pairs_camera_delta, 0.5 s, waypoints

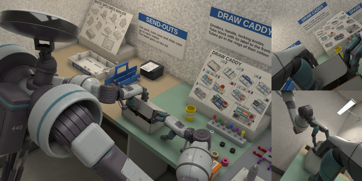R 120 197 1607, -53 28 80, -45 -89 2, 70, tips 22 13 153, 29 103 155, 6 103 154. L 24 66 1660, 29 55 78, -66 71 -25, 44, tips 21 -26 153, 30 -90 154, 6 -90 155. Base. Camera 1963, 7 -83 -56

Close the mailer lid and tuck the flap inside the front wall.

R: position x=+7 y=-3 z=-10 rotation rx=-1.5 ry=+0.3 rz=-0.8 grip=-9 thumb thumb_x=+0 thumb_y=+0 thumb_z=+0 index index_x=+0 index_y=-10 index_z=+0 middle middle_x=+1 middle_y=-7 middle_z=+0 | L: position x=-15 y=+22 z=-2 rotation rx=-3.2 ry=-2.0 rz=+2.6 grip=-1 thumb thumb_x=+0 thumb_y=-1 thumb_z=+0 index index_x=+0 index_y=+0 index_z=+0 middle middle_x=+0 middle_y=+0 middle_z=+0 | base forward=+0 left=+0 turn_left=+0.0
